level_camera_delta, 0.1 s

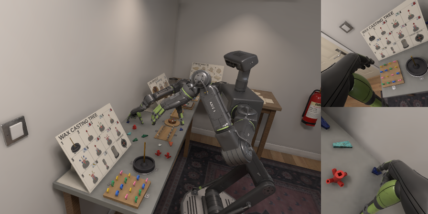R -149 721 1338, -2 100 0, -98 -2 19, 73, tips 15 -12 123, 16 108 123, 7 44 74, -10 40 66, -22 39 59. L 59 376 718, -1 100 0, 100 1 -5, 96, tips 15 12 123, 21 -106 124, 4 -106 125, -13 -107 122, -28 -104 102. Base. Camera 736, 3 40 92, 100 -7 0

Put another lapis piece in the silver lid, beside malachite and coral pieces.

R511503498500500499495t500500500i501490503m500500499r500500500l500500500 L500500500500500500500 B500500500
